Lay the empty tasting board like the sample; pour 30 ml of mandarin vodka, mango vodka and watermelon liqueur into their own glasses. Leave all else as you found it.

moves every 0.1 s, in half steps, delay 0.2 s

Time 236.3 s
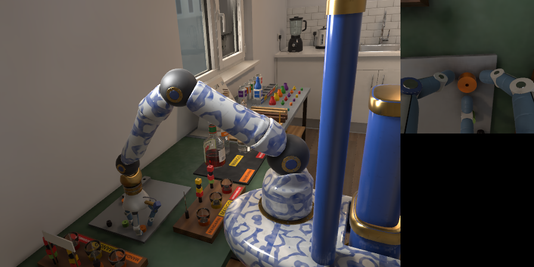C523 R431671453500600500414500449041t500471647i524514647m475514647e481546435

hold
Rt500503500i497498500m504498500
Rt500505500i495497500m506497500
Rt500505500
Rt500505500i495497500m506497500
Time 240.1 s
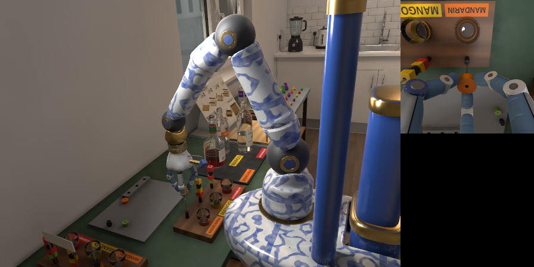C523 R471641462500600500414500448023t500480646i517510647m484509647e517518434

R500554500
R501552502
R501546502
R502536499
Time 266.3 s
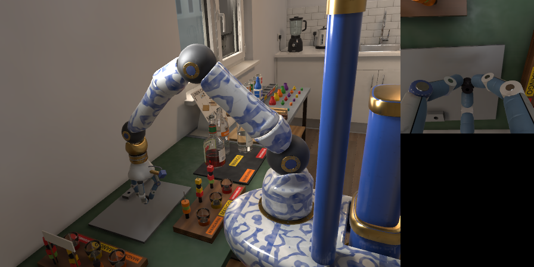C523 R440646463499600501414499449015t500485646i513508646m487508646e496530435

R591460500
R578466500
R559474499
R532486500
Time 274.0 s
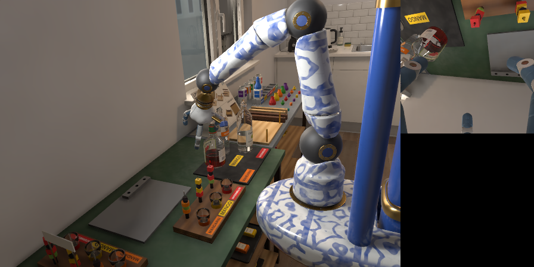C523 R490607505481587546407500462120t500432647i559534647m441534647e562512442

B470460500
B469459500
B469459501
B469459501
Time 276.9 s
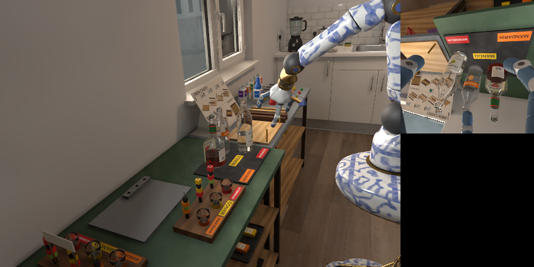C523 R564607537481587546407500462116t500427646i554532648m446531648e639512475

Rt500495498m504498500
Rt500495498m504498500
Rt500495498m504498500
Rt500495498m504498500
Rt500495498m504497500
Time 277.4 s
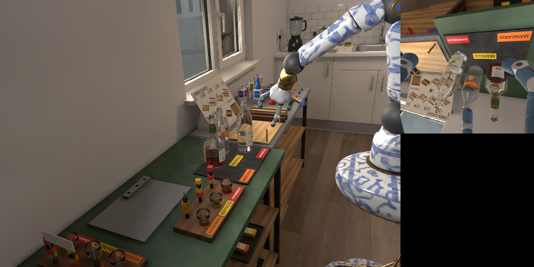C523 R564607537481587546407500462116t500420643i553531648m451529648e639512475

R496502501503500501500t500495498
R477518502510496505500t500496498m504497500
R455536499520494508500t500497499m504498500
R436552499529492511500t500497499m504498500
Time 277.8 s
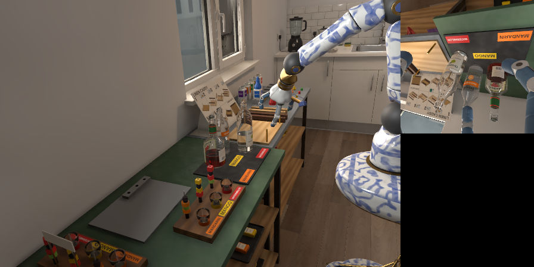C523 R564607537481586547408500462117t500414641i553531648m456526648e638512475

R425560498537488515500m504498500
R422562495538486517500t500498499m504498500
R423560493535488515500m504498500
R420560494536486517500t500498500m504498500
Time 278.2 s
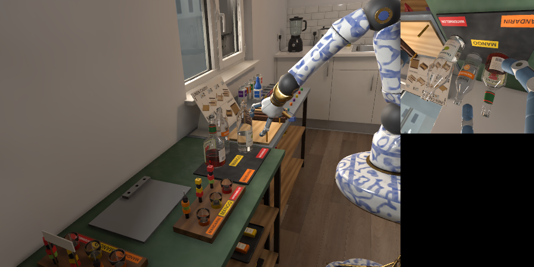C523 R551618538471573561410501456116t500410639i553531648m460523648e622516471

R416564495538484518500t500499500m504498500
R415568494538484518500t500499500m504498500
R418566495536486517500t500498499m503498500
R424562495535486515500m503498500
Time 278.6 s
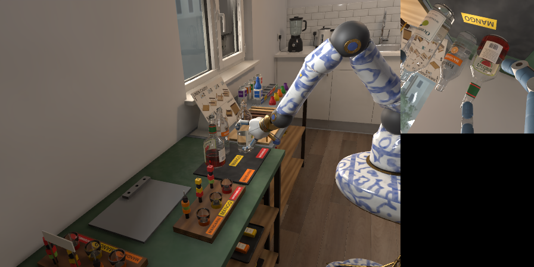C523 R534631537457551575414504448114t500408639i553531648m464521648e596532461

R430558495533486516500t500498499m503498499
R437552496531488515500t500498499e444618479
R444546498525490512500
R465528497517494507500m502499499
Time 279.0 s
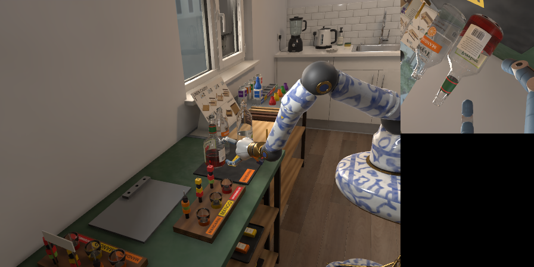C523 R517645536445526580419508442112t500406638i553531648m468519648e577557458

R487510500t500499500
R498500501501498502500
R500498500t500499500m501499500
Rt500498499
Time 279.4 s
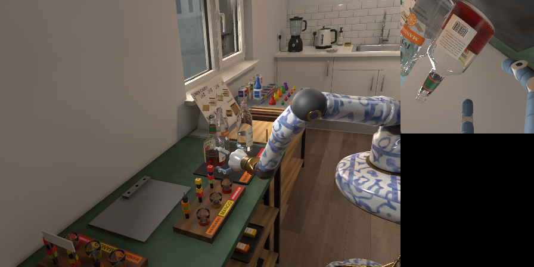C523 R509651536441512580421511440112t500405637i553531648m470518647e572572455

Rt500498499
Rt500498499
R494502508t500492495i494496498
R479510526t500492495
R465516544t500493496
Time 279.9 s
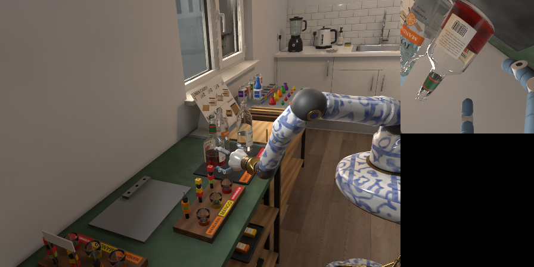C523 R509651536440512579421510439113t500402636i553531648m471517647e572572456

R453518554t500494497
R453514559t500495496
R456508557t500493494
R465504550t500494494
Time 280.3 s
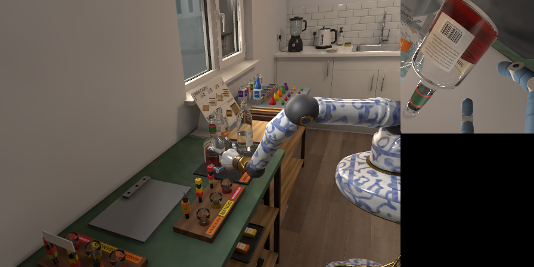C523 R500655546441512580421510440115t500392630i547527646m471517647e569578462

R473502543t500495496
R482500538t500497497
R495500534
R504498524t500502502
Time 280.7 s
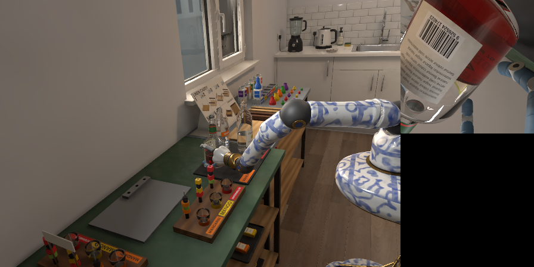C523 R493656557441512580421510440119t500385624i547527646m471517647e568585471

R504498511t500505503
R501500504502500499500t500506504
R501500502t500505503
Rt500507504
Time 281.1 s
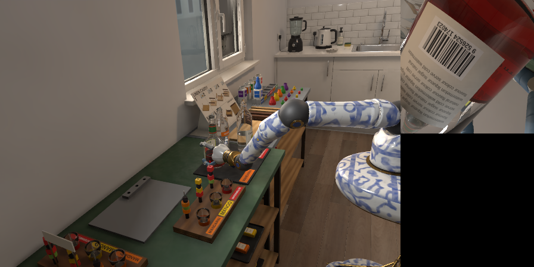C523 R493656561440512579421510439118t500388626i547527646m471517647e568586475

Rt500507504i500500501
Rt500503502i495497501m505497500
Rt500507507i490494500m506496500
Rt500519514
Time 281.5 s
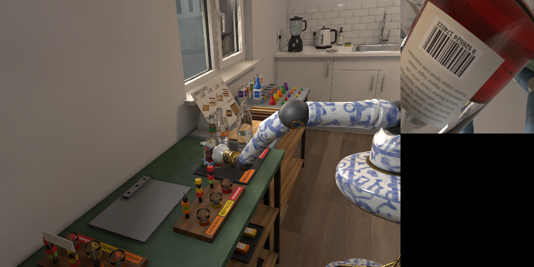C523 R493656561441512580421511439112t500396631i547527647m471517647e568586475

Rt500523513i493495499
Rt500530514i493492499m502499500
R497500499t500532512i491486498m504495499
Rt500534511i490480497m505490498
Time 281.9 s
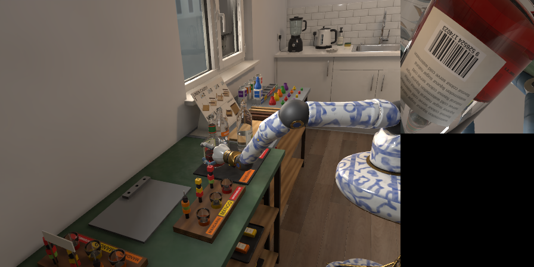C523 R493656562441512580421510440100t500406640i541529647m476517647e568586475

Rt500534510i490475497m506483496
Ri488474496m507477493
Rm510476492
hold
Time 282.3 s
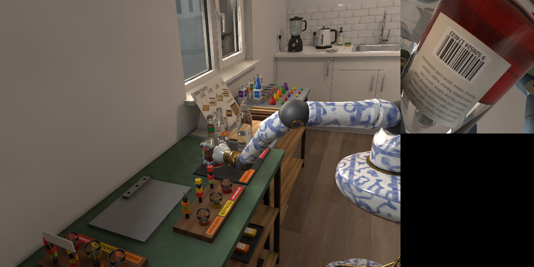C523 R493655562441511580421511440099t500411643i541532647m476521648e568586475

hold
hold
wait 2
R497484499
R502468495
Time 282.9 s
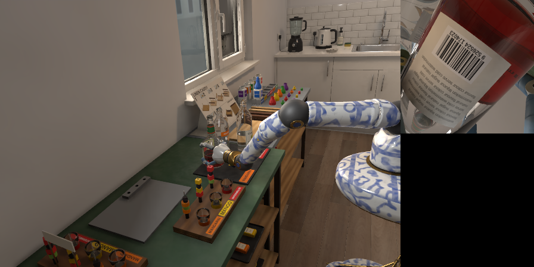C523 R493655561441512580421510440099t500411642i541532647m476521648e568586475

R525466474i496486499m500489498e506460468
R551482453502502495500i493479498m499481497e506462451
R560492441507508485500i492478498m501480496
R562492442512512475500t500527508i490475498m505478495
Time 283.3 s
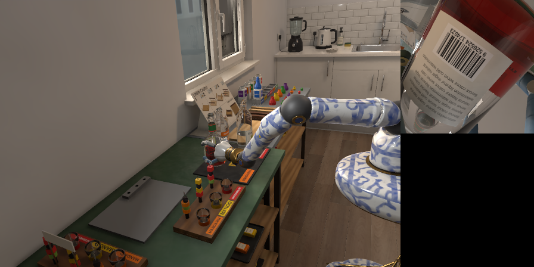C523 R497651558440512579421511439100t500414644i544534647m478524647e568581472

R561492443515514469500m508476493
R557494446516516467500i489475498m510475493
R554498447516516467500
R552500448514514468500
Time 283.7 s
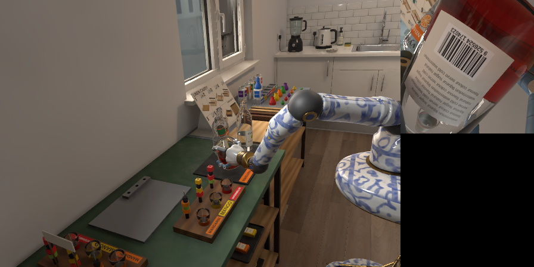C523 R511651545450515585421531447099t500414644i545533647m480524647e571574459

R552500450514514468500
R552500450514516468500
R551502451516516467500
R549508451515516465500
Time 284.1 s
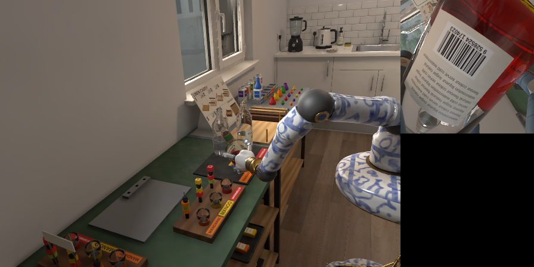C523 R523652534462516591426554460099t500414644i546533647m481524647e574571449

R546512454514514468500
R544518457514514468500
R544522457515516465500
R542524458515514465500
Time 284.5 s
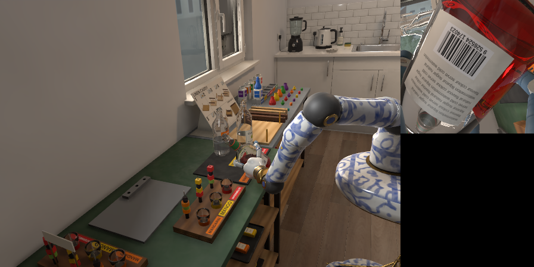C523 R534654524475513596438574474099t500414644i546533647m480524647e576572442

R537526462513512466500
R532524465511508464500
R529520473510506463500
R523516479509504465500
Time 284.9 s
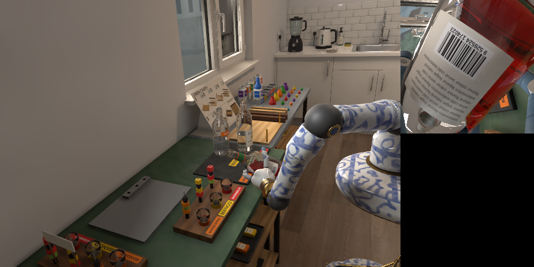C523 R543660516486506599456589488099t500414644i545533647m480524647e576579438

R517514483506502468500
R517512483505500471500
R516510486504500475500
R513508489503500478500
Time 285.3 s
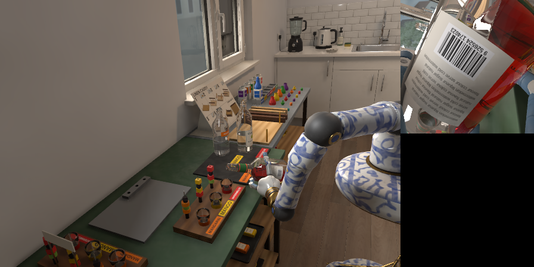C523 R547664511489503599479598495099t500415644i545533647m480525647e575584436

R506504494502500487500
hold
R500496500501500497500
hold
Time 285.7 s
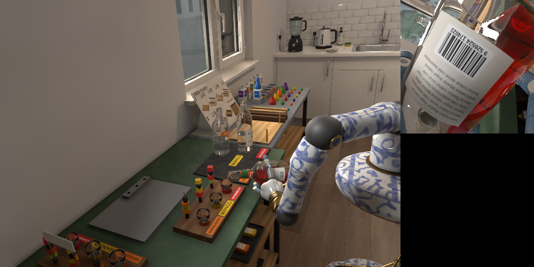C523 R550666509489502599491600497099t500415644i545533647m480525647e576586435

R502496499499500498500
hold
R501502502498500501500
R501508502499500503500
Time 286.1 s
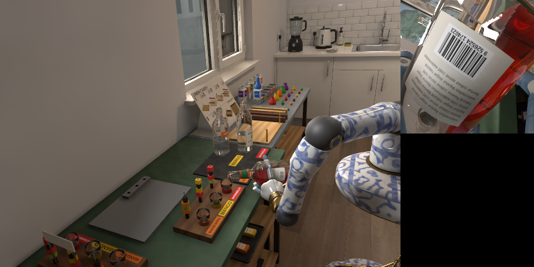C523 R550666509489501599492600498099t500415644i545533647m480525647e576586435

R503500501499500498500
R504488501502500493500
R504484501503500490500
R504484501502500489500
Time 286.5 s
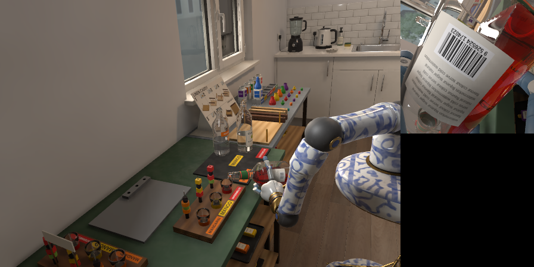C523 R550667509489502599492600497099t500415644i545534647m480525647e575587435

R503486501500500489500
R503488501499500492500
R503490501500500494500
R502490499502500495500
